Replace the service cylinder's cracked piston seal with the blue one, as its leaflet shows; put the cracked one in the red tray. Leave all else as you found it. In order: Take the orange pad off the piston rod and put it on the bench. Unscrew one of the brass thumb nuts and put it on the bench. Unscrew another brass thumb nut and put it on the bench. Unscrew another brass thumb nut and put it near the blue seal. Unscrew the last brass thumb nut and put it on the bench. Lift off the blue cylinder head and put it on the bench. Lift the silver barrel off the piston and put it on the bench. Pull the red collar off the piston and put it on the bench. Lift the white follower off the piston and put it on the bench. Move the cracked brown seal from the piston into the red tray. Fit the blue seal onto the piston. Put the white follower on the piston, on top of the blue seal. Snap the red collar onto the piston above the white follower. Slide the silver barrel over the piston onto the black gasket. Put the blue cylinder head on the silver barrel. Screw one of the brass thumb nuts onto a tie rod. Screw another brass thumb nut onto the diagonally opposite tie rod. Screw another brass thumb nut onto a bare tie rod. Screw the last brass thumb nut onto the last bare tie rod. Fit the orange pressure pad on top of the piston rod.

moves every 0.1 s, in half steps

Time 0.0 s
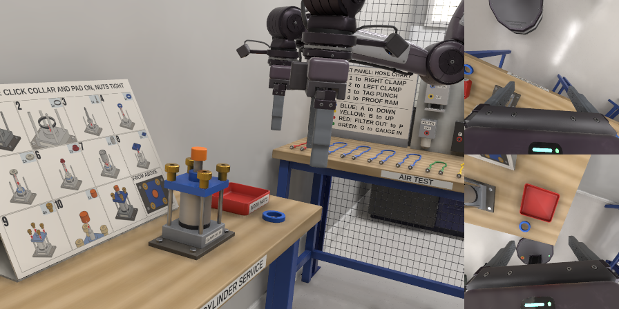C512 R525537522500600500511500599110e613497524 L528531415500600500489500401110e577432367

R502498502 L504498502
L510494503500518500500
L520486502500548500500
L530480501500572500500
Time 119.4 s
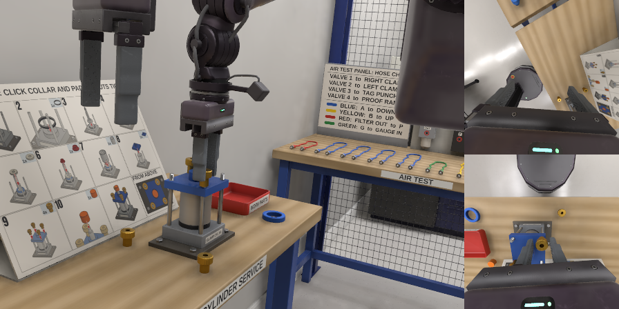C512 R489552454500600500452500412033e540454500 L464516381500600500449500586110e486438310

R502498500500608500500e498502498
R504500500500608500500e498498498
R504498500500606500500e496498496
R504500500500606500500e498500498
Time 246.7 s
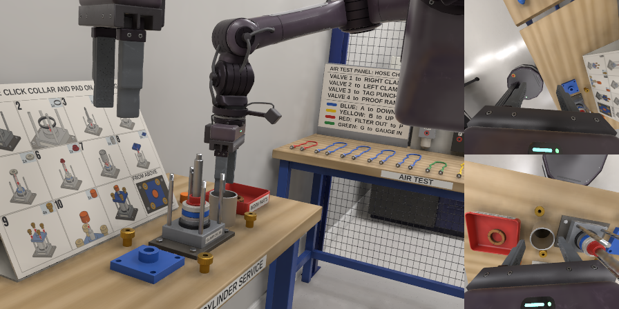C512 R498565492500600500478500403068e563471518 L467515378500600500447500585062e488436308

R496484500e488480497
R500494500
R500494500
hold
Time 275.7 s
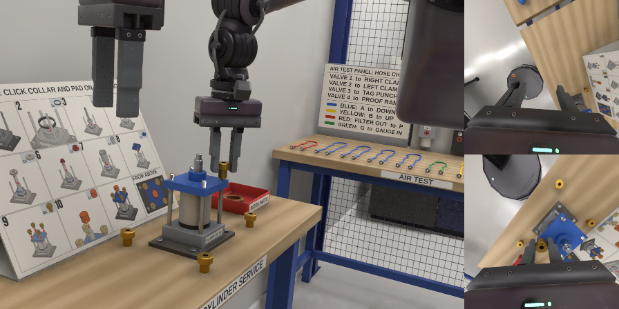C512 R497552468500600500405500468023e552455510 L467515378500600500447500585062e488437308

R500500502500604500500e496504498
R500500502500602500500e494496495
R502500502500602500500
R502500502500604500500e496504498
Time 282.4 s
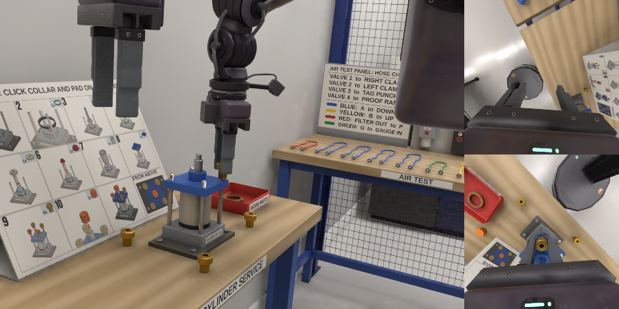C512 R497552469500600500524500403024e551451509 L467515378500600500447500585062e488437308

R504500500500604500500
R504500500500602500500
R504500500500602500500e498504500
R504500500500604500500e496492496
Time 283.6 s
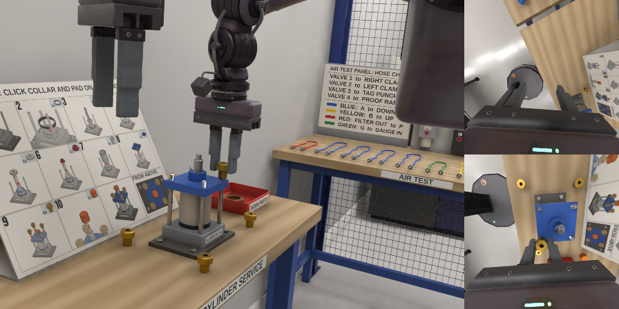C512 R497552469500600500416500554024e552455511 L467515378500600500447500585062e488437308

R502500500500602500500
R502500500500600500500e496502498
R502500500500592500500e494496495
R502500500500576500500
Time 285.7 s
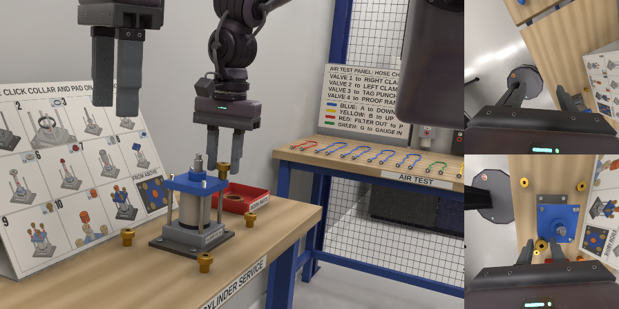C512 R497552469500600500404500529033e551449508 L467515378500600500447500585062e488437308

R504498500500396500500e493478485
R502498500500396500500
R502498500500398500500
R502498500500398500500e495474486
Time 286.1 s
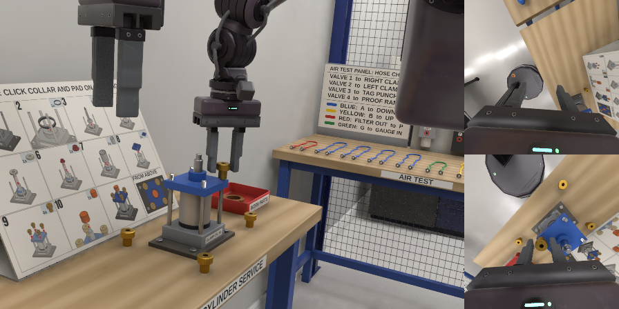C512 R497552469500600500408500461033e550444505 L467515378500600500447500585062e488437308

R504498500500396500500e497492494
R504498502500396502500
R502500502500398502500e500504502
R502500500500398500500
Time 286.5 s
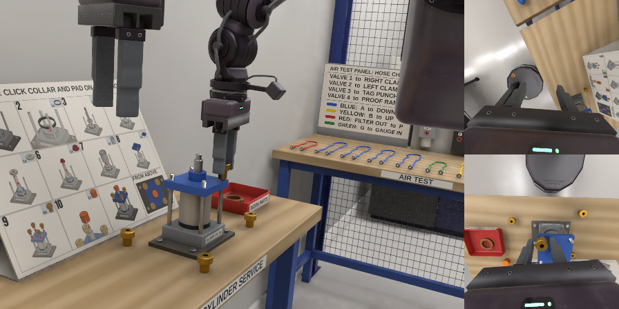C512 R497552469500600500473500404033e550442505 L467515378500600500447500585062e488437308

R502500500500398500500e494502495
R502498500500396500500
R504498500500396500500e498502500
R504498500500398500500e498508502
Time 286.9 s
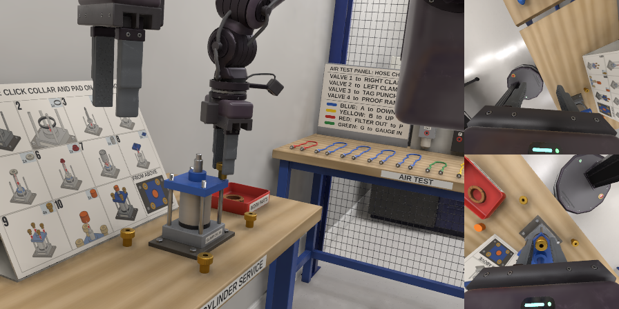C512 R497552468500600500549500413033e550441504 L467515378500600500447500585062e488437308

R504498502500398500500e500506502
R502498502500396500500e498500498
R502498500500396500500e498502500
R502498500500398500500e498502500
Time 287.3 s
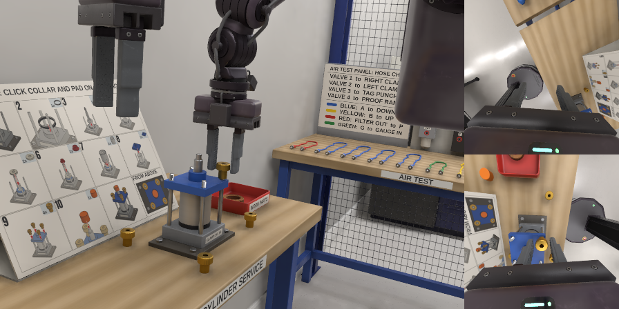C512 R497552469500600500594500465033e550442504 L467515378500600500447500585062e488437308

R502500500500400500500
R504500500500408500500
R504498500500424500500
R502498500500458500500
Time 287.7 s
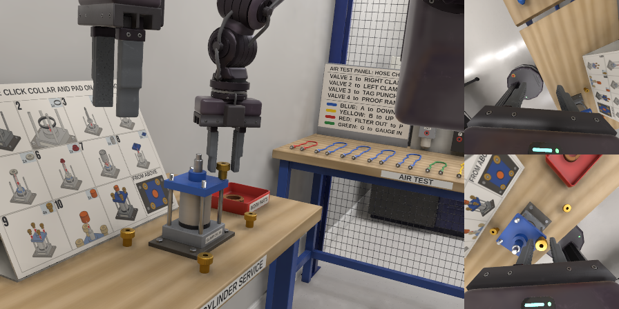C512 R497552469500600500593500536033e549439502 L467515378500600500447500585062e488437308

R502498500500486500500
hold
hold
R504500502500502500467
hold
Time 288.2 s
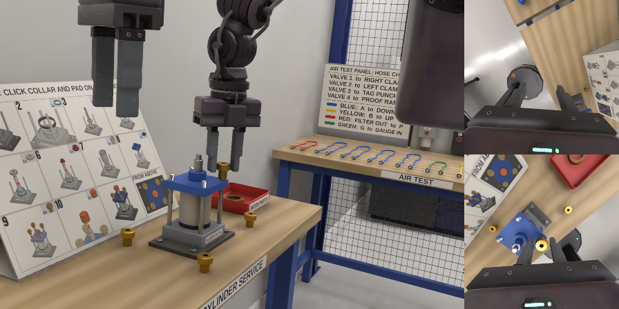C512 R497552469500600500592500538033e549439502 L467515378500600500447500585062e488437308

R502498500
R502498500
hold
hold
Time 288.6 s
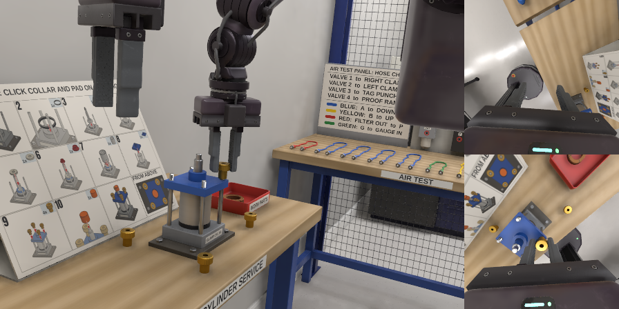C512 R497552469500600500593500538024e549439502 L467515378500600500447500585062e488437308

R504500500500506502500
R504500500500544502500
R504500500500584500500
R504500500498600500500
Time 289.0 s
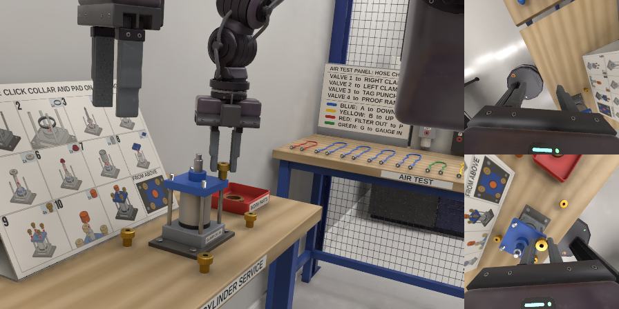C512 R497552469500600501600500506024e549441504 L467515378500600500447500585062e488437308

R504500500498602500500
R502500500500602500500e501524512
R502500500500604500500
R502500500500604500500
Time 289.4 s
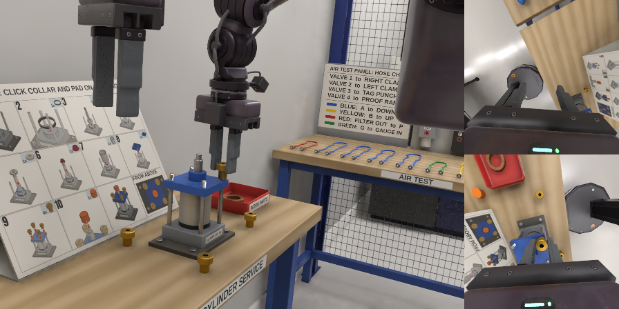C512 R497552469500600500574500433024e550447507 L467515378500600500447500585062e488437308

R502500500500604500500e499524508
R502500500500604502500
R502500500500602502500
R502500500500602500500
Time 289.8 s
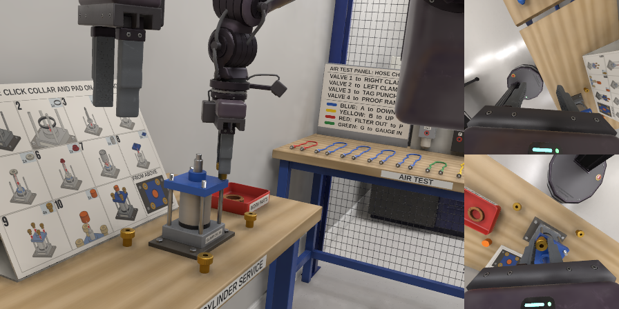C512 R497552469500600500514500401024e551452509 L467515378500600500447500585062e488437308

R502500500500604500500e500518504
R502500500500604500500
R502500500500602500500e498502500
R504500500500602500500e498496498
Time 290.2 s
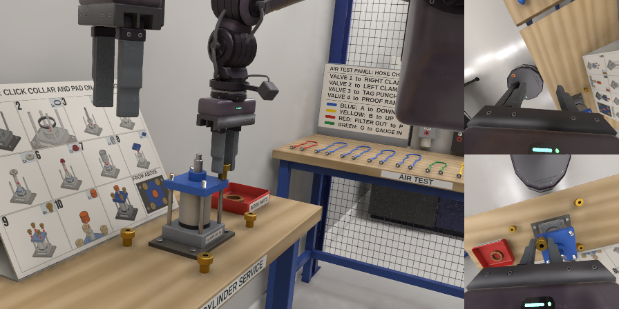C512 R497552469500600500432500427024e552455510 L467515378500600500447500585062e488437308

R504500500500604500500
R504500500500604500500e496502498
R504500500500604500500
R504500500500602500500e498496498
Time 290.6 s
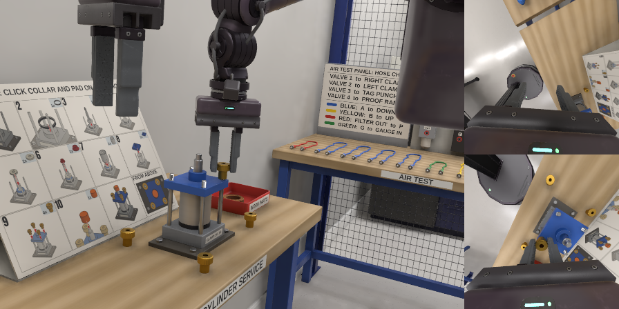C512 R497552469500600500400500498024e552456511 L467515378500600500447500585062e488437308

R504500500500602500500e496494496
R504500500500604500500
R504500500500604500500e496502498
R504500500500602500500e496496496
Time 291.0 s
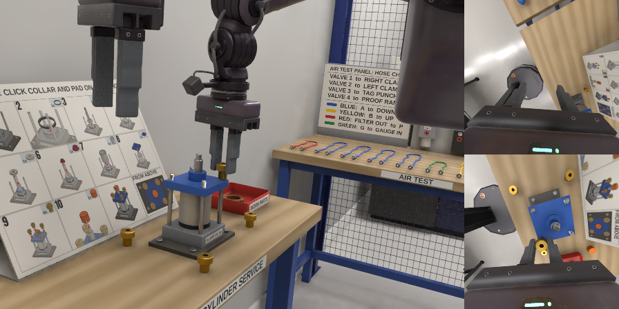C512 R497552469500600500428500569024e552455510 L467515378500600500447500585062e488437308

R504500500500600500500e498506500
R504500500500592500500e496500498
R504500500500576500500
R504500500500544500500
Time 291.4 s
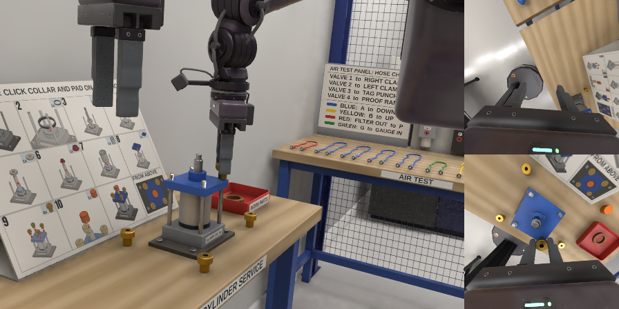C512 R497552469500600500488500599024e552455510 L467515378500600500447500585062e488437308

hold
hold
R504500500500500500510
hold
hold
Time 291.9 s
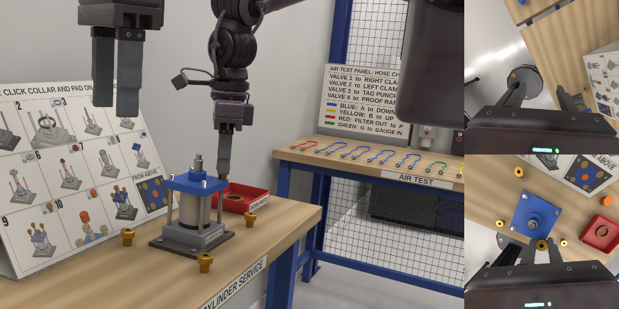C512 R497552469500600500495500600024e552456511 L467515378500600500447500585062e488437308

hold
hold
hold
R502498502500492500500e496494496
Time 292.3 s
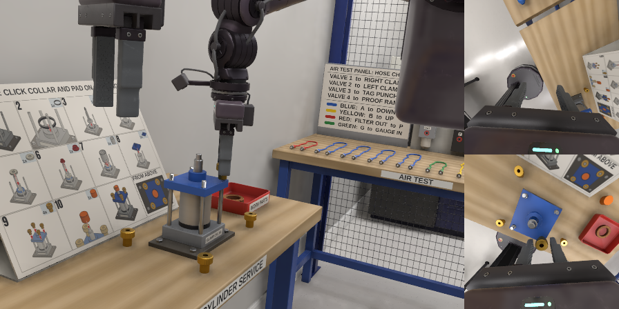C512 R497552469500600500494500600034e552456511 L467515378500600500447500585062e488437308

R502498500500456500500e497482494
R502498500500418502500
R502498500500400500500
R502498500500396500500e493480489
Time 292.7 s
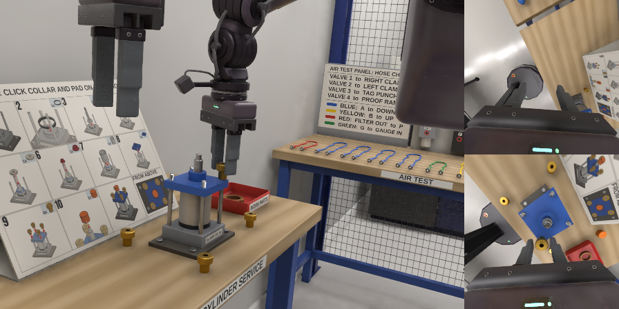C512 R497552469500600500437500578034e551452509 L467515378500600500447500585062e488437308

R502498500500396500500
R502498500500398500500e493476487
R502498500500398500500
R502498500500396502500
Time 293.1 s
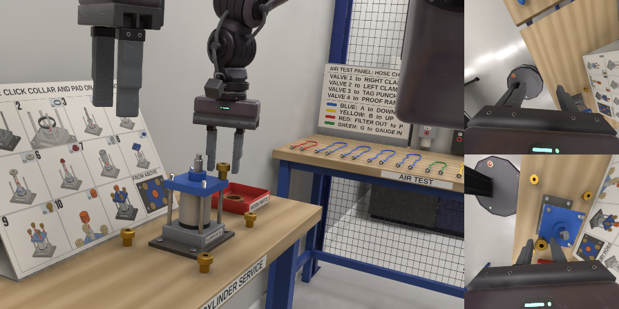C512 R497552468500600500400500509034e550447507 L467515378500600500447500585062e488437308

R504500500500396502500e495476486
R504500502500398500500
R502498500500398500500e495488490
R502498500500398500500
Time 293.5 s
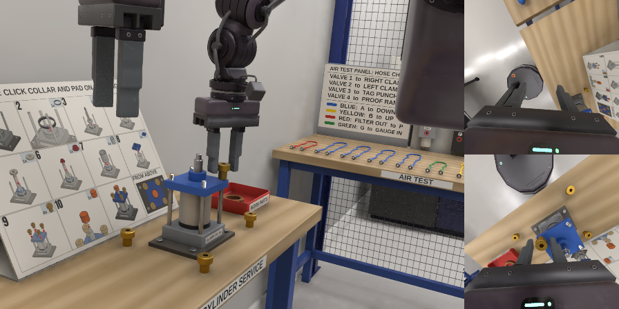C512 R497552469500600500423500436034e550442504 L467515378500600500447500585062e488437308

R504498500500396500500e498502500
R504498502500396500500
R504500502500398500500e500506502
R502498500500398500500
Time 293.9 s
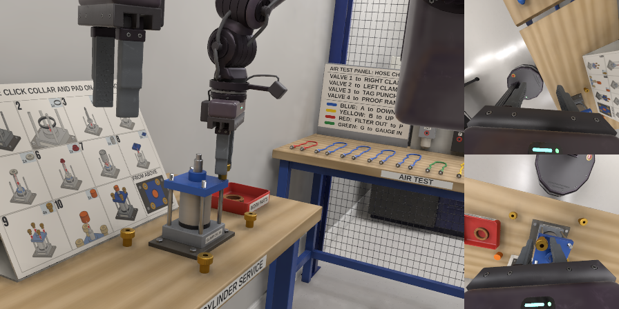C512 R497552469500600500492500400034e550442504 L467515378500600500447500585062e488437308

R502498500500396500500e498498498
R502498500500396502500e500504502
R504500500500398500500e498504502
R504498500500398500500e498504500
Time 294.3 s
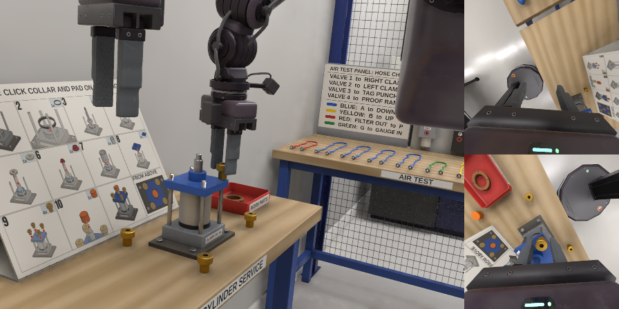C512 R497552469500600500565500424034e550442504 L467515378500600500447500585062e488437308

R502498500500396500500
R502500500500396500500e498504500
R502498500500398500500
R504500502500400500500e498506502
